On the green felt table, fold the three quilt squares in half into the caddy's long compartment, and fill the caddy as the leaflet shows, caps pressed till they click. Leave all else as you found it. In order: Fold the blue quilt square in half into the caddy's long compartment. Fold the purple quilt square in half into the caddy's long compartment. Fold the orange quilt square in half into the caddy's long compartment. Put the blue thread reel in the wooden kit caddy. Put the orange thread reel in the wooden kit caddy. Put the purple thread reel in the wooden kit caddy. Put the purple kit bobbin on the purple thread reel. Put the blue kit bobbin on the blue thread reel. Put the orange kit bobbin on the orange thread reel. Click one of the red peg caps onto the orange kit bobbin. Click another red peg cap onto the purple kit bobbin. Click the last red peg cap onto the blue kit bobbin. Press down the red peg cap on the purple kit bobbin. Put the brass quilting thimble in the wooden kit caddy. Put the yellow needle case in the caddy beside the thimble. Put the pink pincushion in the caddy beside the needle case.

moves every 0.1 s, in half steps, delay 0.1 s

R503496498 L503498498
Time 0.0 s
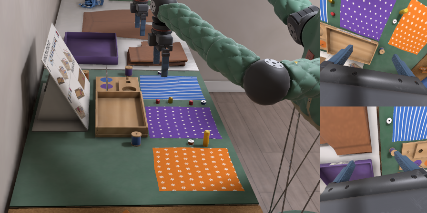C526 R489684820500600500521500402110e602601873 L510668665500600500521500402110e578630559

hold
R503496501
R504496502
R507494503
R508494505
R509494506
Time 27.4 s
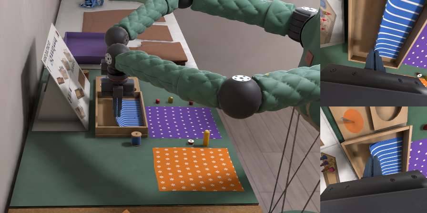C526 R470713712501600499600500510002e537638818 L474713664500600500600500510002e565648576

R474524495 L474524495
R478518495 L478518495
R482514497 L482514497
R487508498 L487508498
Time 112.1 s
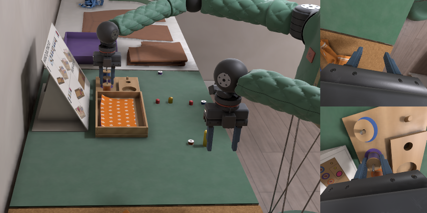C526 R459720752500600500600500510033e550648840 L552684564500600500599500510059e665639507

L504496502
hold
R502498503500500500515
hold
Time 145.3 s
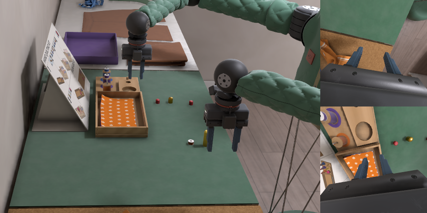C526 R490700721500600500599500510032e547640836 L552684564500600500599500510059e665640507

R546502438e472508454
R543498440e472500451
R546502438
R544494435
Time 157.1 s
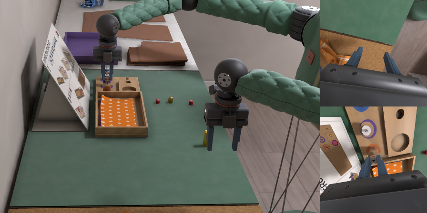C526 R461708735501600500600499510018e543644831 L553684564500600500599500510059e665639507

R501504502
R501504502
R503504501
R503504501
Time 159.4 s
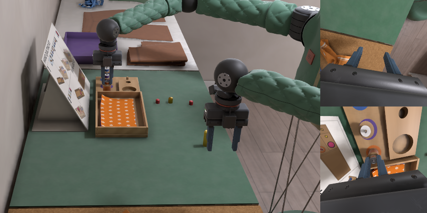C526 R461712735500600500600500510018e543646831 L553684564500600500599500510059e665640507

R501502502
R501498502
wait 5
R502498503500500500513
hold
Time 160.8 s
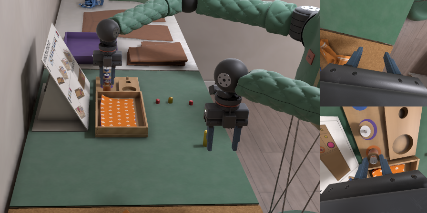C526 R461713735500600500600500510031e543646831 L553684564500600500599500510059e665640507

R503474501
R503460501
R507454500498500501500
R530460495
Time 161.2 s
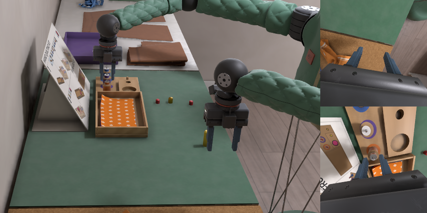C526 R461707735500600500600500510031e543644831 L553684564500600500599500510059e665640507

R556472491
R572488491e507496512
R576498490e511498514
R577504488e508502514 Le483506503
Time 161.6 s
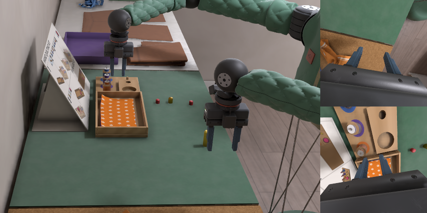C526 R473702732499600500600501510031e546642836 L553684564500600500599500510059e665639507

R579506487
R577500488
R578508489
R578504489
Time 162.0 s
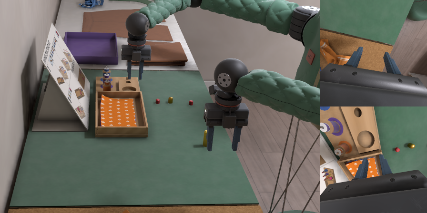C526 R490704729499600500600501510031e550642840 L553684564500600500599500510059e665640507

R577504488e505504508
R577508488e504500502
R571514489 Le485504502
R550530493e499520498
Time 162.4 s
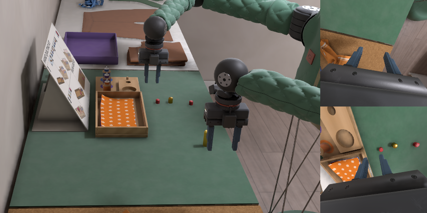C526 R507706726499600500600501510031e552642844 L553685564500600500599500510059e665640507

R524540497e492526495 Le489490502
R511550503
R504534502
R504532502500500500500
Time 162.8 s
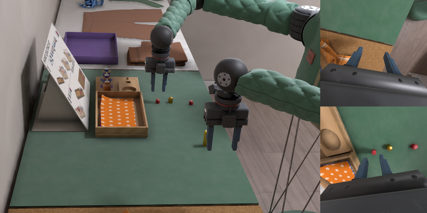C526 R512714725500600500600500509031e553646844 L552684564500600500599500510059e665639507

R500518500
R501508502
hold
hold
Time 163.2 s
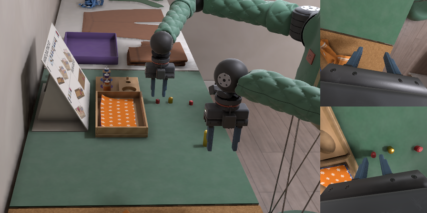C526 R512719725500600500600500509031e553648844 L553684564500600500599500510059e665639507

hold
R501500502
R501506502
R500508504
R500508504
R501510502
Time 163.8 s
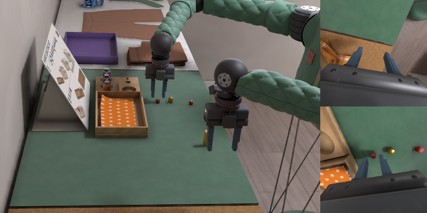C526 R512720725500600500600500510031e553649844 L553684564500600500599500510059e665639507

R501510502
R501508502
R501508502
R501510502
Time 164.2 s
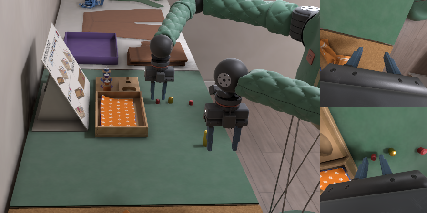C526 R511722725500600500600500510031e553650844 L553684564500600500599500510059e665639507

R502510503
R502510503
R501508502
R503506501
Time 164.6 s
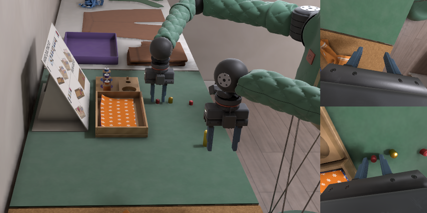C526 R511725725500600500600500510031e553651844 L553684564500600500599500510059e665639507

hold
hold
R499496503500500500469
hold
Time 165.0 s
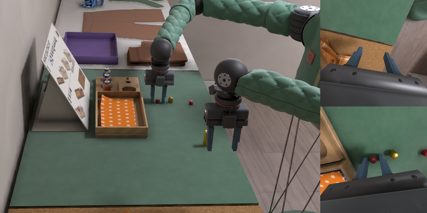C526 R512726725500600500600500510031e552652844 L553684564500600500599500510059e665639507

hold
hold
hold
hold
hold
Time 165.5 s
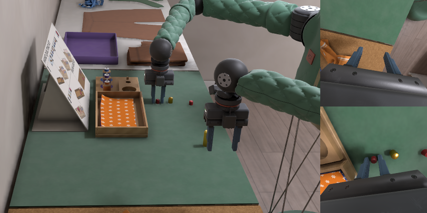C526 R511726725500600500600500510015e552652844 L553684564500600500599500510059e665639507

hold
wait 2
R503490501
R504478502
R502466503e495484496 Le485500502
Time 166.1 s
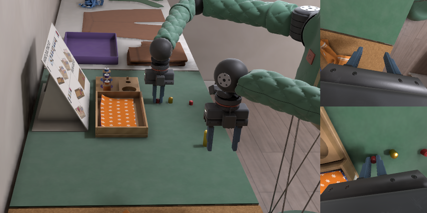C526 R512725725500600500600500510015e552652844 L553684564500600500599500510059e665639507

R501460502
R501450502
R501440502
R499430503
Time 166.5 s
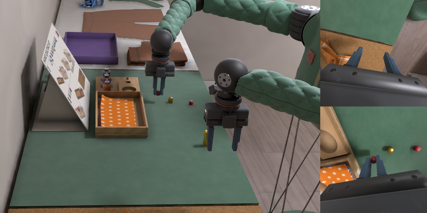C526 R511715725500600500600500509015e553648844 L553684564500600500599500510059e665639507

R492426503e495470492
R474434507
R454450510
R436468514
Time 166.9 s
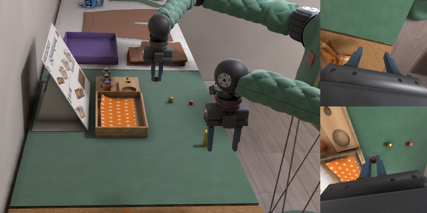C526 R507701726500600500600500510015e553642844 L553684564500600500599500510059e665640507

R430488515500500500500
R426496518e481500477
R428498516e482500476 Le487496501
R427496515e480498472
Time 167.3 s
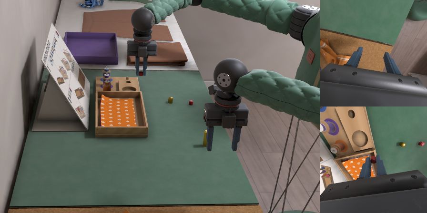C526 R491698729501600500600499510015e551641842 L552684564500600500599500510059e665639507

R431498514
R429490514
R430496515
R432498516
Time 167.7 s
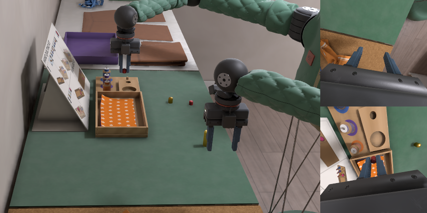C526 R475698732500600500600500510015e548640837 L552684564500600500599500510059e665640507

R440498514
R452504511e478502469
R461514510
R478522506
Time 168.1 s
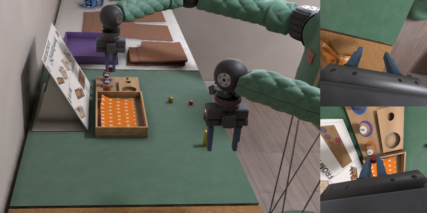C526 R463699734500600500600500510015e545641832 L552684564500600500599500510059e665639507

R493530504
R501520502
R503514501
R503506501
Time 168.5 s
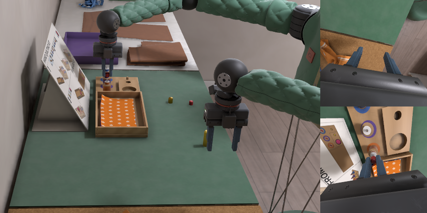C526 R461705735500600500600500510015e544643831 L553684564500600500599500510059e665639507

hold
R502498503
hold
hold
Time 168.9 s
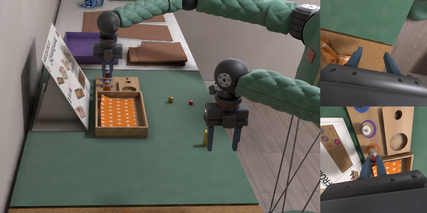C526 R461705735500600500600500510015e544643831 L553684564500600500599500510059e665639507

hold
R501498502
R501500502
R501502502
R502502503
R502502503
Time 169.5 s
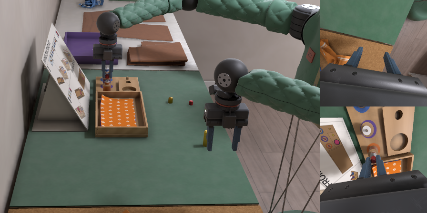C526 R461706735500600500600500510015e544644831 L553684564500600500599500510059e665639507

hold
R501500502
R501502502
R501502502
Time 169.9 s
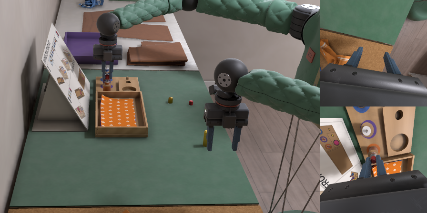C526 R461707735500600500600500510015e544644831 L553684564500600500599500510059e665639507

R501502502
hold
R503502501
R503502501
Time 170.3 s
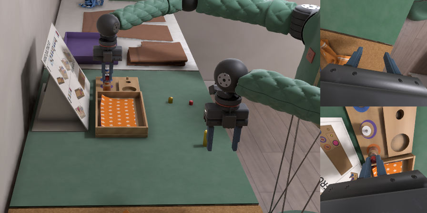C526 R461708735500600500600500510015e544645831 L553684564500600500599500510059e665639507

R501502502
R501502502
R502502503
R504502502
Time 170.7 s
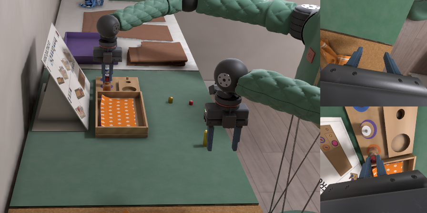C526 R461709735500600500600500510015e544645831 L553684564500600500599500510059e665639507

R503502501
R501502502
R501498502
hold
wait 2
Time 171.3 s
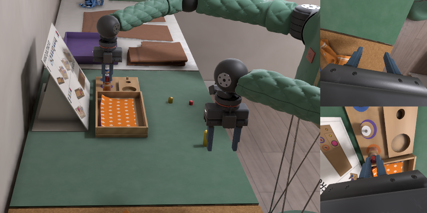C526 R461709735500600500600500510015e544645831 L552684564500600500599500510059e665639507

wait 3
R501502502
R501508502
R503512501
R503516501
R502520503
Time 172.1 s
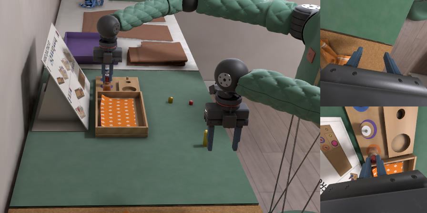C526 R461709735500600500600500510015e543645831 L553684564500600500599500510059e665638507

R502520503
R503518501
R503518501
R501518502
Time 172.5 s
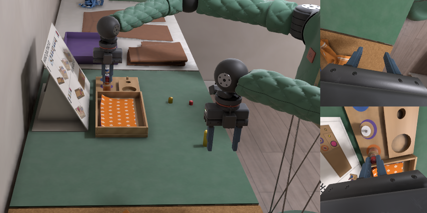C526 R461710735500600500600500509016e543646831 L553684564500600500599500510059e665639507

R502518503
hold
R502520503
hold
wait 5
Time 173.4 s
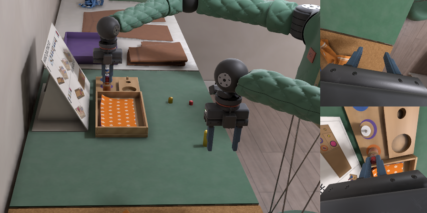C526 R461710735500600500600500510015e543646831 L553684564500600500599500510059e665639507

hold
R501518502
R501514502
R501512502
R502508503
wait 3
R501506502
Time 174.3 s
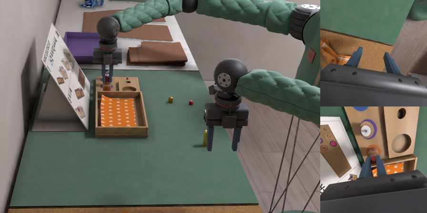C526 R461710735500600500600500510015e543646831 L553684564500600500599500510059e665639507

hold
hold
R501504502
hold
hold
R501502502
hold
hold
R501500502
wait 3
R501498502
hold
R501496502
hold
R501494502
hold
hold
R501498502
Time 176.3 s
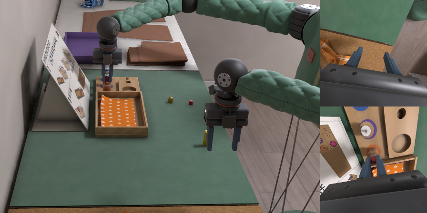C526 R461710735500600500600500510015e544646831 L552684564500600500599500510059e665639507

hold
R502502503
R504500502
R504500502500500500515
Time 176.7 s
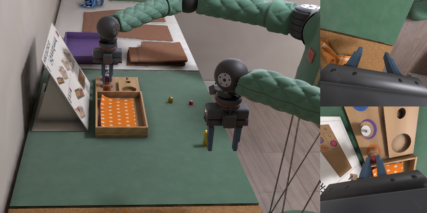C526 R461710735500600500600500510015e543646831 L553684564500600500599500510059e665638507

hold
hold
hold
hold
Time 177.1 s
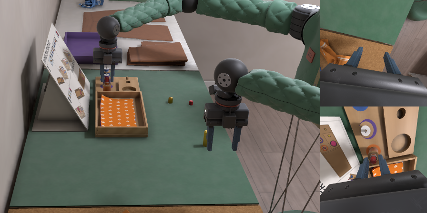C526 R461710735500600500600500510030e544646831 L553684564500600500599500510059e665639507

hold
R501486502
R501472502
R501458502500498500500
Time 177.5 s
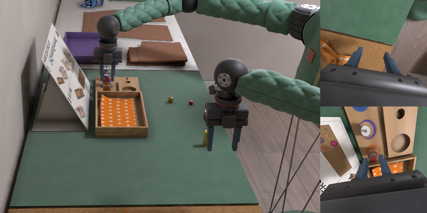C526 R461708735500600500600500510030e544646831 L552684564500600500599500510059e665639507

R508454502
R529460501
R553470498e506492510
R568486496e509498515
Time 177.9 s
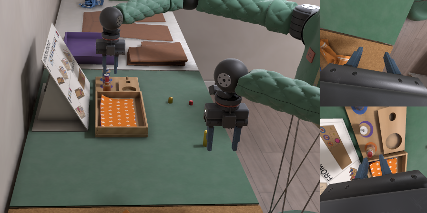C526 R465700734500600500599500511030e545643833 L553684564500600500599500510059e665639507

R577498495e513502520 Le483502503
R578506496499500498500e513506518
R576506498e513508518 Le485506502
R577502495e511506517
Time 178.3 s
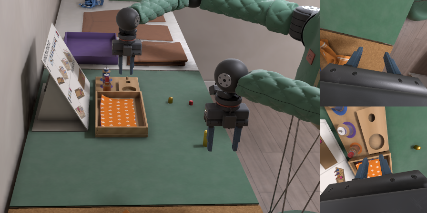C526 R481700733500600500599500510030e549642839 L553685564500600500599500510059e665640507

R578500494e511502514 Le485490502
R581508494e510506513
R581504494
R578498494
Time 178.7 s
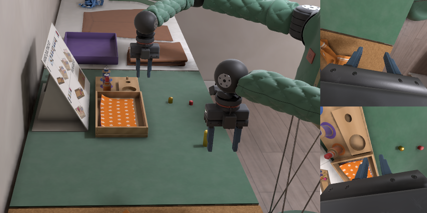C526 R498702731500600500599500510030e553643844 L553684564500600500599500510059e665639507

R578502494
R577504495
R575502496e505502508
R577504495e501498506 Le488496503
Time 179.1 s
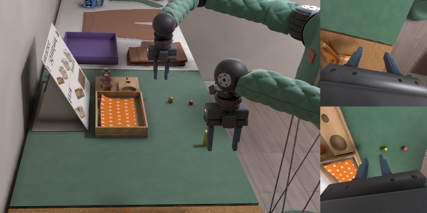C526 R515702729500600500599500510030e556644848 L553684564500600500599500510059e665639507

R578504494
R577506495
R577500495
R575510496
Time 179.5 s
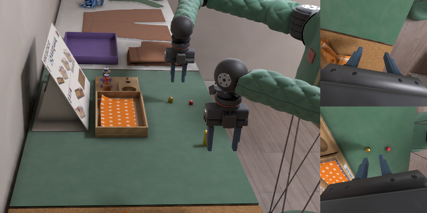C526 R532703727500600500599500510030e558644851 L553684564500600500599500510059e665639507

R568516496
R547530497
R525542499e494514494
R510546501e494516494 Le491500501
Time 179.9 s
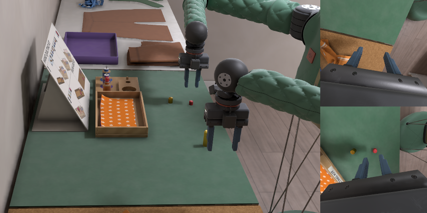C526 R544710726500600500599500510030e559647851 L553684564500600500599500510059e665638507

R504538502
R502528503
R502516503
R501508502
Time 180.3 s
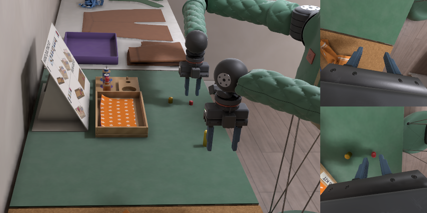C526 R545717726500600500599500510030e559649851 L552684564500600500599500510059e665638507

R501502502
hold
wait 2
R500502500
R501506497501502502500
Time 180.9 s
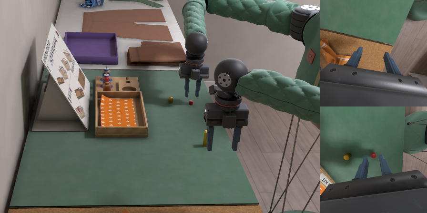C526 R545718726501600500599499510030e559650851 L553684564500600500599500510059e665638507

R502508499
R501508502
R501508502
R501508502498500501500
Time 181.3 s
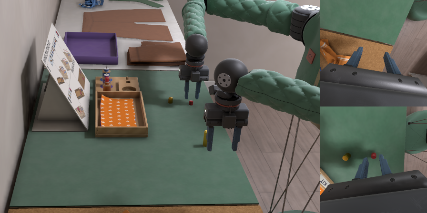C526 R545720726500600501600500510030e558651850 L553684564500600500599500510059e665638507

R501510502
R501510502
R501510502
R502508503
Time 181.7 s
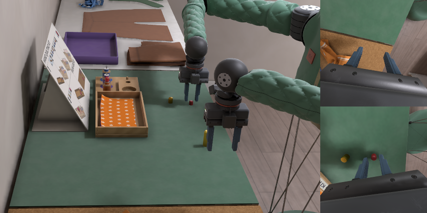C526 R544722726499600500600501510030e558652850 L553684564500600500599500510059e665638507

R502508503
R501510502
R501508502
R501504502
